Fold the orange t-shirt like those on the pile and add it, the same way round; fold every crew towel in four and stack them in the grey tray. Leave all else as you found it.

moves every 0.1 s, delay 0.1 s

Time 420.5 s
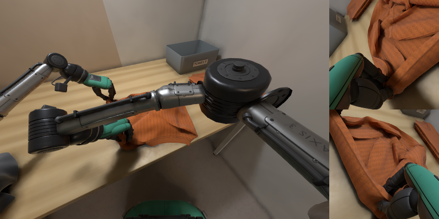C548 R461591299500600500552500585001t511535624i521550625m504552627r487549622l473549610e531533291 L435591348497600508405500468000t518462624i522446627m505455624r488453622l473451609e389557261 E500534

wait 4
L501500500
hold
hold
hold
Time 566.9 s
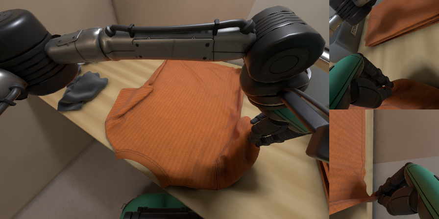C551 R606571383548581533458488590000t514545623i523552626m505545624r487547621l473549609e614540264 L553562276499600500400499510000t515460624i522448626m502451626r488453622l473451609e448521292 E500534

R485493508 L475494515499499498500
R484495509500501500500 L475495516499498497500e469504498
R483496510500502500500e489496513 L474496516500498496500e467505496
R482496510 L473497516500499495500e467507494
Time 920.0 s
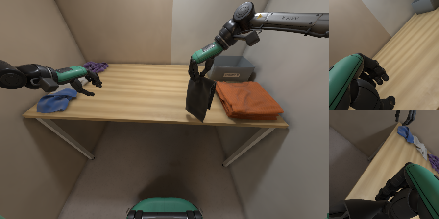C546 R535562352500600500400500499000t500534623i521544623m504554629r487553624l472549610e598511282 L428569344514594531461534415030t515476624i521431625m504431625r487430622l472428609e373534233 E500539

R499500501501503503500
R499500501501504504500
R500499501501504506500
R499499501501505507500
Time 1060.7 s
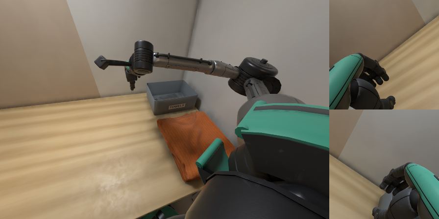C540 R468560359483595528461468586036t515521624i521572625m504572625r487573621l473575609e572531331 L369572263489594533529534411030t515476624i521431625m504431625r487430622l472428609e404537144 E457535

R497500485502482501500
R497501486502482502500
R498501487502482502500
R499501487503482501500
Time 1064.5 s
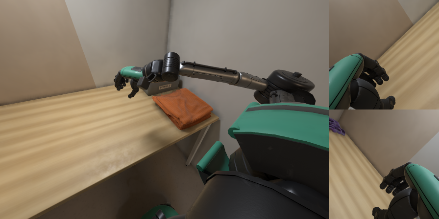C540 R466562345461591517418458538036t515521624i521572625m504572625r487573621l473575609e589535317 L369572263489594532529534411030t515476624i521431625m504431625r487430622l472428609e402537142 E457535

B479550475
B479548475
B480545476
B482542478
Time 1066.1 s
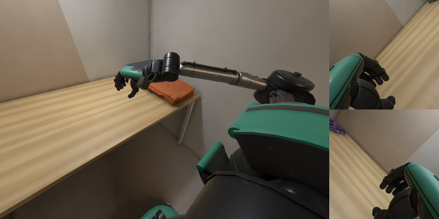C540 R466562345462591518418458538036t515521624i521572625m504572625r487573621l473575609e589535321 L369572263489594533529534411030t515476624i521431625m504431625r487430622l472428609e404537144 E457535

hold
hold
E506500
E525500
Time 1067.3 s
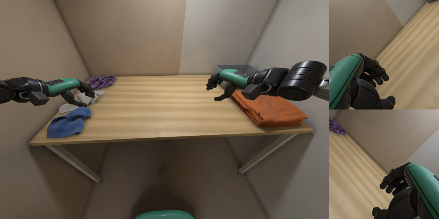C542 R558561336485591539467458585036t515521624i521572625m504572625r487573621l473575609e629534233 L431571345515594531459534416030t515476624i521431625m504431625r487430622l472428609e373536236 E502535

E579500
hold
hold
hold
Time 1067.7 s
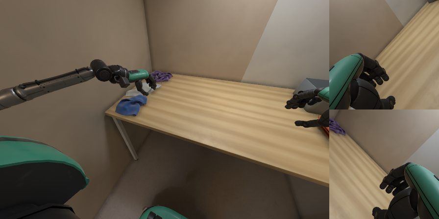C542 R595561306501591542503458591036t515521624i521572625m504572625r487573621l473575609e621535183 L482572363526594523429534438030t515476624i521431625m504431625r487430622l472428609e387536285 E524535

hold
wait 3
L499500501500499500500t500501500i500498500m500498500r500498500l500498500
L498501502501497500500
L497503505501495500500
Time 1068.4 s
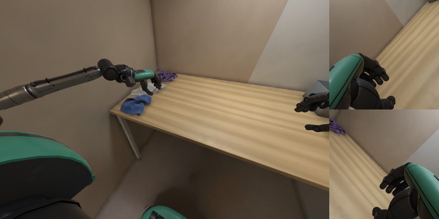C542 R597561304502591542505458591036t515521624i521572625m504572625r487573621l473575609e620535180 L485572364526594522428534440031t515476624i521430625m504430625r487430622l472427609e388536288 E526535

L495505507501492499500t500501500
L493508510502489499500
L492510512503487499500
L492512513503485498500
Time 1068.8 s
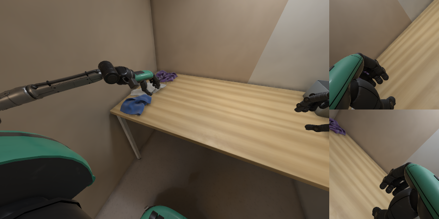C542 R597561304502591542505458591036t515521624i521572625m504572625r487573621l473575609e620535180 L484573366525593526434536434033t515477624i521429625m504429625r487428622l472426609e388536287 E526535

L491513514503483498500
L491515514503482498500
L492516515504482499500
L493517514504482499500
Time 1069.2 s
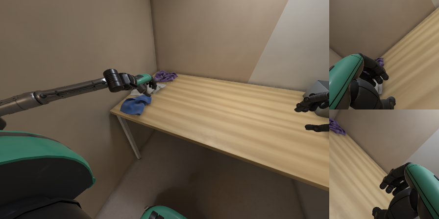C542 R597561304502591542505458591036t515521624i521572625m504572625r487573621l473575609e620535180 L480578372520592534450540423034t515478624i521429625m504429625r487428622l472426609e388539288 E526535

L493517514504482498500
L493518513504482498500
L493520513503482499500
L494520512503483499500
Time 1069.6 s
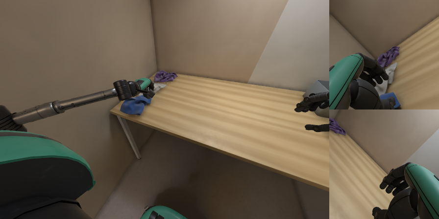C542 R597561304502591542505458591036t515521624i521572625m504572625r487573621l473575609e620535180 L476586379512589544475546415034t515478624i521429625m504429625r487428622l472426609e392549291 E526535

L494521512504483499500
L495522512504482499500
L496522511504482500500
L497522510505484500500
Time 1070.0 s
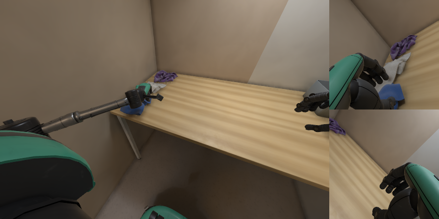C542 R597561304502591542505458591036t515521624i521572625m504572625r487573621l473575609e620535180 L474593384503587549494549413034t515478624i521429625m504429625r487428622l472426609e399563293 E526535

L497522508505486501500
L497519507504488501500
L499515505503490501500
L500510503503493501500
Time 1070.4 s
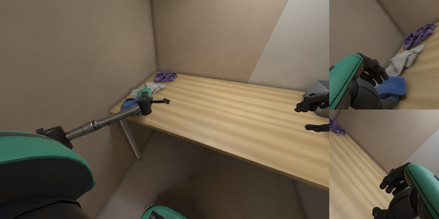C542 R597561304502591542505458591036t515521624i521572625m504572625r487573621l473575609e620535180 L472603388491583554514555418034t515478624i521429625m504429625r487428622l472426609e407574295 E526535

L500506501502496500500e506503502
L499503501
hold
hold
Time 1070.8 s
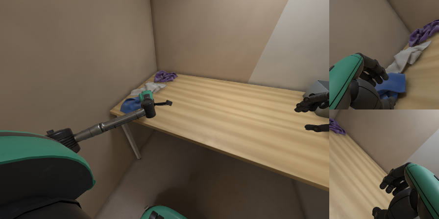C542 R597561304502591542505458591036t515521624i521572625m504572625r487573621l473575609e620535180 L471606389487582556520558421034t515478624i521429625m504429625r487428622l472426609e411576295 E526535

hold
L500509509499497500500
L499520518498495500500
L500527524497496500500
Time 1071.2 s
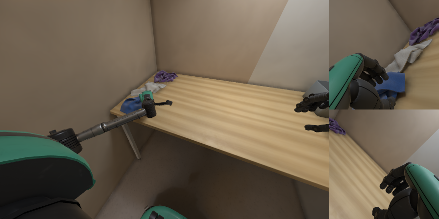C542 R597561304502591542505458590036t515521624i521572625m504572625r487573621l473575609e621535180 L471609392485582555522557421034t515478624i521429625m504429625r487428622l472426609e412577296 E526535

L500526524498498499500
L499521520498499499500
L498516515498500499500
L497509514
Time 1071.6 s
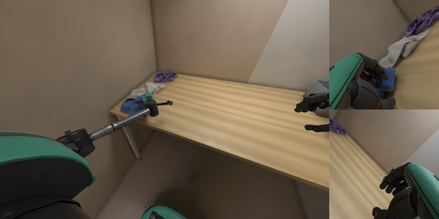C542 R597561304502591542505458591036t515521624i521572625m504572625r487573621l473575609e620535180 L471618400484584552525554420034t515478624i521429625m504429625r487428622l472426609e420581298 E526535

L495504514
L494501515
L493500515
L493500514
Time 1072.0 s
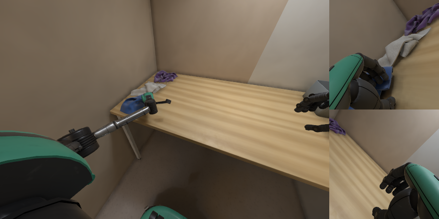C542 R597561304502591542505458590036t515521624i521572625m504572625r487573621l473575609e620535180 L469620407485585551525553419034t515478624i521429625m504429625r487428622l472426609e423581300 E526535

L494499512
L496499507
hold
hold
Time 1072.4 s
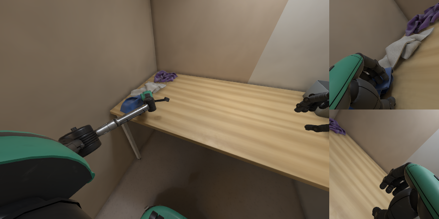C542 R597561304502591542505458591036t515521624i521572625m504572625r487573621l473575609e620535180 L467620411485585551525553419034t515478624i521429625m504429625r487428622l472426609e425580301 E526535

L500499500
hold
hold
hold
L500500501
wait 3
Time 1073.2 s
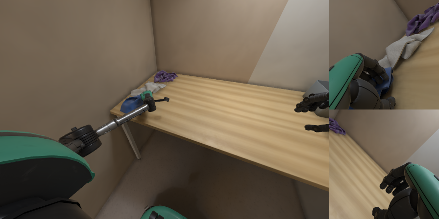C542 R597561304502591542505458591036t515521624i521572625m504572625r487573621l473575609e620535180 L467620411485585551525553419034t515478624i521429625m504429625r487428622l472426609e425580301 E526535

hold
L499500501t500496500i500503500m500504500r500505500l500505500
L499500503r500506500l500506500
L499501504t500496500i500503500m500505500r500506500
L499501504t500497500i500503500m500505500r500506500l500505500
L499501503t500497500i500503500m500505500r500506500l500505500
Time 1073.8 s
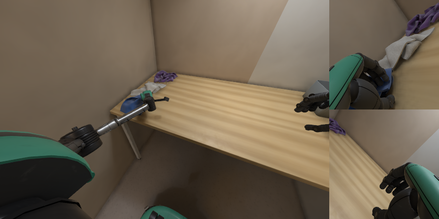C542 R597561304502591542505458591036t515521624i521572625m504572625r487573621l473575609e620535180 L466621412485585551525553419026t515474624i521432625m504433625r487434622l472431609e426580302 E526535

L499500503t500497500i500503500m500505500r500506500l500505500
L499500503t500496500i500503500m500505500r500506500l501505500
L499499502i500503500m500505500r500506500l501505500
L499499501t499496500i500503500m500505500r500506499l500505500
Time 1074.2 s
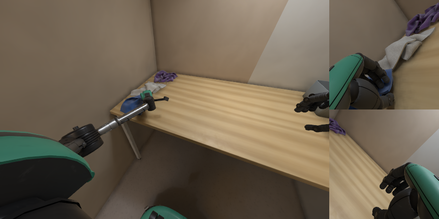C542 R597561304502591542505458591036t515521624i521572625m504572625r487573621l473575609e620535180 L466621414485585551525553419017t516470624i521436625m504440625r487442622l472438609e426580302 E526535

L499498501t499496500i500503500m500505500r500507499l500505500
L499498500t500496500i500503500m500505500r500506499l500505500
L499497500t500496500i500504500m500505500r501505500l500505500
Lt500496500m500505500r501505500l500505500
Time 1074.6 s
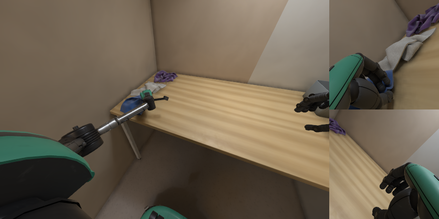C542 R597561304502591542505458591036t515521624i521572625m504572625r487573621l473575609e620535180 L466620414485585551525553419007t515465624i521440625m504446625r487449621l473444609e426580302 E526535

L500498500t500496500i500504500m500505500l500505500
L500498500t500495500i500504500m500505500l500504500
L500498500t500495500i500504500
Lt500493500i500505500m500504499
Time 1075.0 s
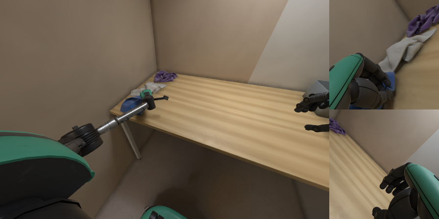C542 R597561304502591542505458591036t515521624i521572625m504572625r487573621l473575609e620535180 L466619414485585551525553419001t515463625i521443625m504450627r488453622l472450609e426580303 E526535

Li500505500
Lt500496498i500507499
Lt500497498i500508498
Lt501493498i500506498
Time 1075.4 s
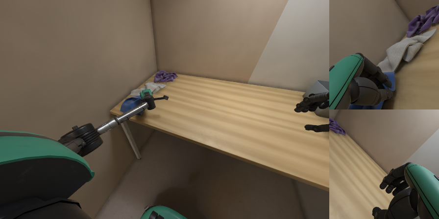C542 R597561304502591542505458591036t515521624i521572625m504572625r487573621l473575609e620535180 L466619414485585551525553419001t514464626i521446626m503450627r488453622l472451609e426580303 E526535

Lt502476492i499510496m501507496
Lt505460482i498518492m502511494
Lt507451471i497525487m502515491
hold
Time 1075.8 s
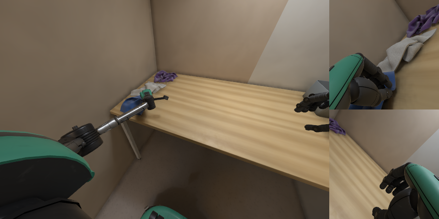C542 R597561304502591542505458591036t515521624i521572625m504572625r487573621l473575609e620535180 L466619414485585551525553419000t514461625i521447626m505451626r488453622l472451609e426580303 E526535

hold
Lt508460475i497522488
Lt507468478
hold
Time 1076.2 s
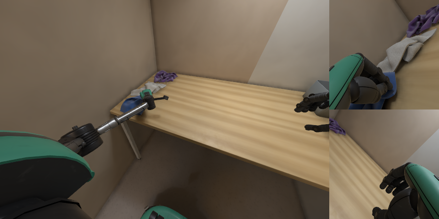C542 R597561304502591542505458591036t515521624i521572625m504572625r487573621l473575609e620535180 L466619414485585551525553419000t514448621i522452625m503452626r488453622l472451609e426580303 E526535

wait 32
L500497498m502513492
L500494497502500501500t505481488i498512493m501505496r499494501l499495501
L500492497t503509500i500492500m500489499r499486501l498484502
L501492498502500501500t502529504i501475502m500476500r499477500l499475500
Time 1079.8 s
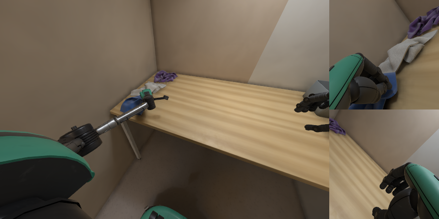C542 R597561304502591542505458591036t515521624i521572625m504572625r487573621l473575609e620535180 L466618413484584552524555420000t512446620i520449625m503450626r487450622l472448610e425580302 E526535

L501492497502500501500t503532505i501480501m501477500r500475500l501480499e495497501
L501494495503500501500t501531505i500483500r501485499l501490499
L502497494503500500500t500514501i500493499m501493499r501493499l501494499
L503500492502500500500
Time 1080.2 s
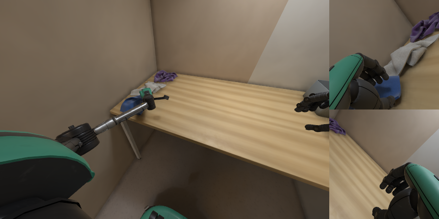C542 R597561303502591542505458591036t515521624i521572625m504572625r487573621l473575609e620535180 L466615412483582555524557421032t515476624i521429625m503427626r487425622l472426610e423579302 E526535

L503502491502500501500
L503504491502500501500
L502507492502500501500
L501508494503500500500
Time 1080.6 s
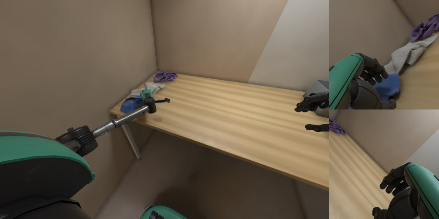C542 R597561304502591542505458591036t515521624i521572625m504572625r487573621l473575609e620535180 L467616408483580557523560423041t515482624i521425625m504425625r488424621l472422609e422580300 E526535

L501508497503500501500
L501507499502500501500
L500504501502500501500
L499503502502500500500
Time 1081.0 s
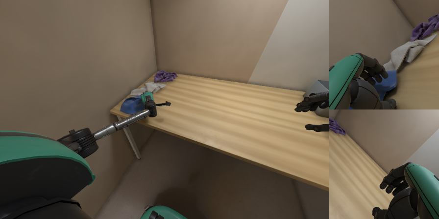C542 R597561304502591542505458591036t515521624i521572625m504572625r487573621l473575609e620535180 L468619407482578560522563426042t515482624i521425625m504425625r488424621l472422609e423582299 E526535

hold
hold
hold
L499499504501500501500t500494500i500505500m500505500r500505500l500506500
L497499509502500501500t500489500i500510500m500510500r500511500l500512500
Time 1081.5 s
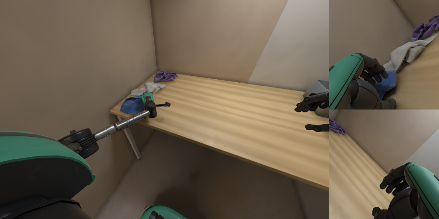C542 R597561304502591542505458590036t515521624i521572625m504572625r487573621l473575609e620535180 L467619408482577561522564426041t515481624i521425625m504425625r488424621l472422609e423582299 E526535

L496500511503500501500t500493500i500511500m500511500r500511500
L496501511t501489498i500504499m500502500r500505500l501504500
L498502509502500501500t500499500i500501500m500501500l501502500
L498501509503500501500t500496499i500502500m500501500r500504500l500503500
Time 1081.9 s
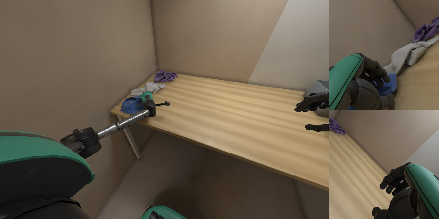C542 R597561303502591542505458591036t515521624i521572625m504572625r487573621l473575609e620535180 L466620412481575563521566428021t515471624i521435625m504435625r488435621l472433609e425582300 E526535

L498501508t501484495i499511498m500507499r500505500l500505500
L498501507502500500500t503470487i499518494m500510497r500505500
L498500506503500500500i499516494m500509497r500504500l500503500
L498499505503500501500t501490496i500507498r500504500l500504500
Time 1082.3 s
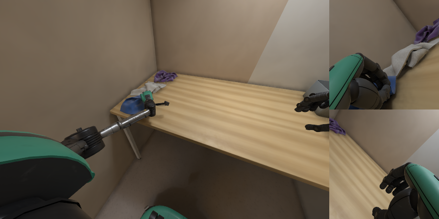C542 R597561304502591542505458591036t515521624i521572625m504572625r487573621l473575609e620535180 L465620415480573566521569430000t516455619i520444623m504440624r488439621l473437609e428582301 E526535

L499498504t501500501i500504499m500501500
L499498503t500504503i500502500m500500501r500503500l500503500
L499498502t500506503r500503500l500503500
Lt500506503i500501501
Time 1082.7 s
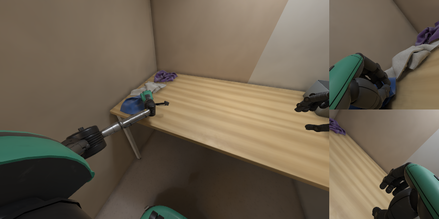C542 R597561304502591542505458591036t515521624i521572625m504572625r487573621l473575609e620535180 L465620417479571568520571432000t516455620i521444624m504443623r488444621l472442609e429582302 E526535

Lt500506503i500500501m500500501r500502500l500502500
Lt500505502i500499501
Lr500502500l500502500
hold
Lt500502500
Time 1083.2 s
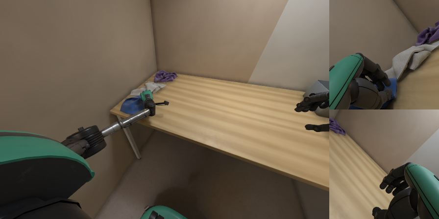C542 R597561304502591542505458591036t515521624i521572625m504572625r487573621l473575609e620535180 L465619417479571568520571432003t515462623i521444625m504443625r488447621l472445609e429582302 E526535

L499501500t500502501
L499502501
L500503501499500499500
L501502501497499499500
L503502499495498499500
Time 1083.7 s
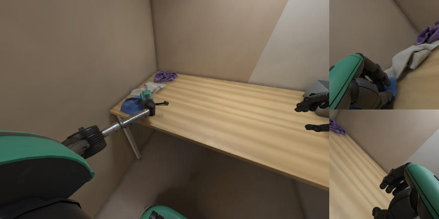C542 R597561304502591542505458591036t515521624i521572625m504572625r487573621l473575609e620535180 L464620418480571567521570432005t515464624i521444625m504443625r488447621l472445609e429582302 E526535

L505501496495498498500
L508501493495498498500r500501500l500501500
L509501492495498498500
L510501491495498499500
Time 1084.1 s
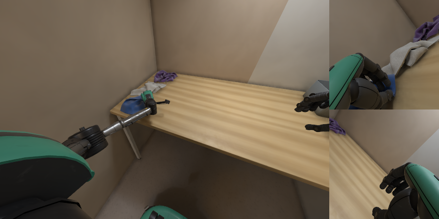C542 R597561304502591542505458591036t515521624i521572625m504572625r487573621l473575609e620535180 L466621417479575563524566429005t515464624i521444625m504443625r488447621l472445609e430582302 E526535

L510501491496499499500
L511501490496499498500
L511501490495498498500e503499501
L511501490495498498500
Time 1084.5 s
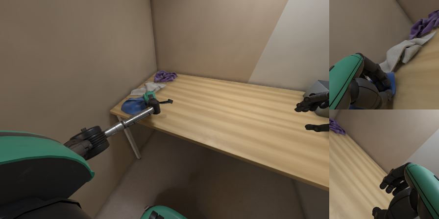C542 R597561304502591542505458591036t515521624i521572625m504572625r487573621l473575609e620535180 L470621412480580557527560425005t515464624i521444625m504443625r488447622l472446609e432583302 E526535

L511500491495498498500
L509500493495498498500
L508500495495498498500
hold
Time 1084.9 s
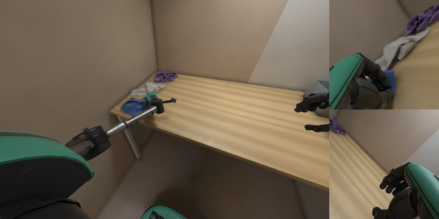C542 R597561304502591542505458590036t515521624i521572625m504572625r487573621l473575609e620535180 L475622408481584550530554421005t515463624i521444625m504443625r488447622l472446609e433583303 E526535

L502500499
hold
hold
L500497500497497499500
L501494501494495498500t500503500i500497501m500498501r500497500l499496500
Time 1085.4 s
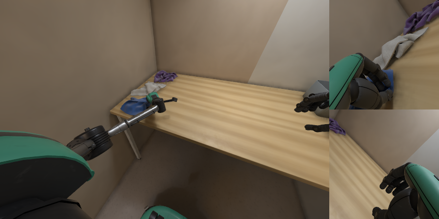C542 R597561304502591542505458591036t515521624i521572625m504572625r487573621l473575609e620535180 L476622408481586548532552420005t515464624i521443625m504443625r488447622l472446609e434583303 E526535

L500492502492495496500t500509500i500491501m500491501r500491500l499490501
L499493502492498496500t500513500i500486500m500486500r500486500l499482500
L498494503492499496500t500512500i500488500m500488500r500484500l501483500
L498496503491500496500r500488500
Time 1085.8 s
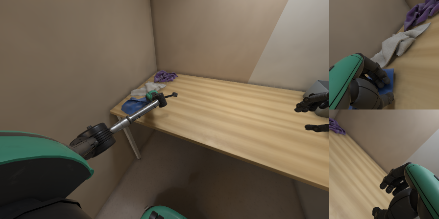C542 R597561304502591542505458591036t515521624i521572625m504572625r487573621l473575609e620535180 L476620408482591538538542418021t515471624i521435626m504435625r488439622l471436610e437582305 E526535

L498497504491500496500r500493500
L498498504491500496500
L498499503491500496500
L499500503491500496500
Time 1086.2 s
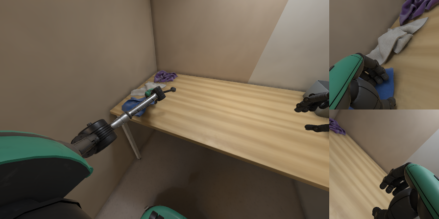C542 R597561304502591542505458591036t515521624i521572625m504572625r487573621l473575609e620535180 L475619409487596527540529413035t515479624i521428626m504428625r488428622l473426609e438580307 E526535

L499501503492500496500
L499501503493500497500
L498501502496500498500
hold
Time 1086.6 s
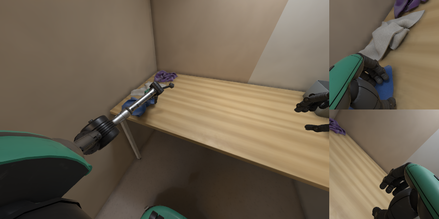C542 R597561304502591542505458591036t515521624i521572625m504572625r487573621l473575609e620535180 L475619410493599515541517411035t515479624i521428626m504428625r488427622l473425609e441577309 E526535

hold
L500500499
hold
L500500500
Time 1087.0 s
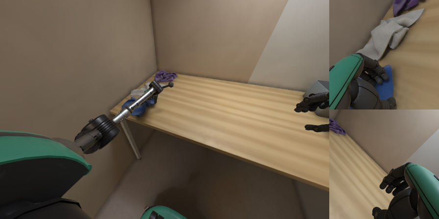C542 R597561304502591542505458591036t515521624i521572625m504572625r487573621l473575609e620535180 L475620410493599514542516410035t515479624i521428626m504428625r488427622l473425609e441577309 E526535

hold
L500500500
L500503500501500500500
L500505500502500501500
L500507499502500501500
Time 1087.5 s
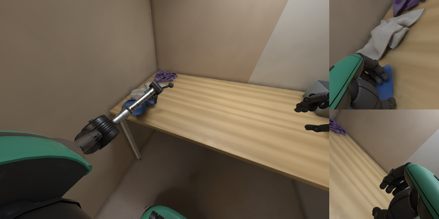C542 R597561304502591542505458591036t515521624i521572625m504572625r487573621l473575609e620535180 L475620410493599515542516411035t515479624i521428626m504428625r488427622l473425609e441577309 E526535

L500507499502500501500
hold
hold
hold
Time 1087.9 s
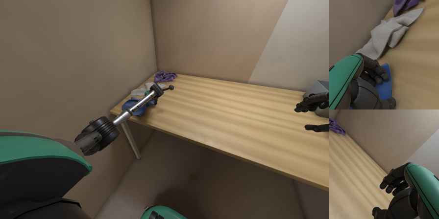C542 R597561304502591542505458590036t515521624i521572625m504572625r487573621l473575609e620535180 L475622410492598517541519411035t515479624i521428626m504428625r488427621l473425609e441578308 E526535

hold
L499501501501500500500t500495500i500505500m500505500r500505500l500504500
L499501502502500500500
L499501502502500501500i500506500m500505500l500504500
L499501502502500501500t500496500i500506500m500506500r500505500l500505500
L499501502503500501500i500506500r500505500l500505500
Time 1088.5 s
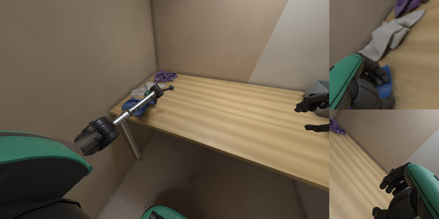C542 R597561304502591542505458590036t515521624i521572625m504572625r487573621l473575609e620535180 L475622411491598520541522411026t515474624i521434626m504433625r488432621l473430609e441578308 E526535

L499502502504500502500t500497500i500506500m500506500r500505500l500505500
L499501502504500502500t500496500i500506500m500506500r500505500l500505500
L499501502504500502500i500506500m500506500r500505500l500506500
L498501502504500502500t500496500i500506499m500506499r500505500l500506500
